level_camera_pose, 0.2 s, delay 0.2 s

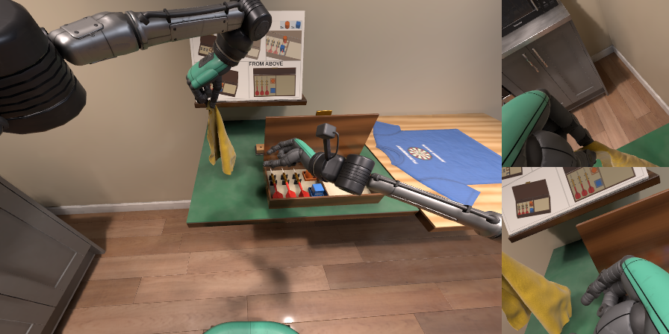R 53 334 386, -84 49 22, 24 -1 97, 21, tips 15 22 124, 15 72 125, 7 43 74, -10 40 66, -21 39 60. L -109 214 468, -2 98 22, 100 1 6, 0, tips 12 -42 124, 17 -53 126, 7 -45 63, -10 -43 56, -22 -42 51. Base. Head 0 39. Camera 512, 0 69 72, 100 0 0
R513583346416549522524499597021t500500500i500500500m500500500r500500500l500500500 L473553367498598522600501506000t500500500i500500500m500500500r500500500l500500500 B500500500 E500500

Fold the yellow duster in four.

R513584346416549522524499597021 L476557357498598521600500506000t506478491i504522489m500500501l501500501
